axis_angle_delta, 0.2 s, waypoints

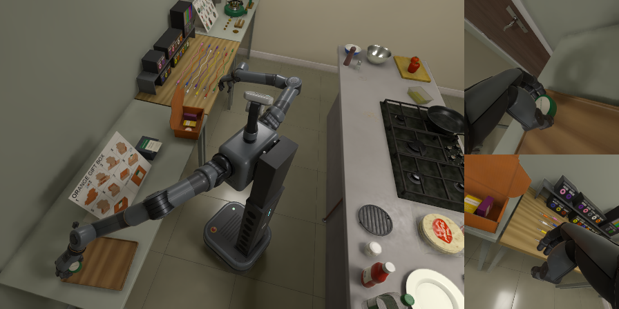R 568 -430 1037, 0 0 -100, 98 21 0, 36, tips 17 21 123, 26 73 124, 6 73 125, -15 74 121. L 311 857 928, 1 1 -100, -11 -99 -1, 46, tips 17 -14 124, 26 -75 124, 6 -78 125, -15 -70 121. Base. Camera -364 704 2161, 36 -51 -78, -76 -65 7

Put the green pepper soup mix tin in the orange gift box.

right position: 0.0 -0.1 0.0; rotation: 0.99 -0.04 0.11 0.1; gripper: 3.6; thumb: 0.0 0.0 0.0; index: 0.0 0.0 0.0; middle: 0.0 0.0 -0.1; ring: 0.0 0.0 0.0
left position: -0.1 -6.1 2.0; rotation: 0.04 0.08 -1.00 5.0; gripper: 3.2; thumb: 0.1 -1.1 -0.1; index: 0.0 0.5 -0.1; middle: 0.0 0.6 -0.1; ring: 0.0 0.0 0.0
base: 0.0 0.0 0.0
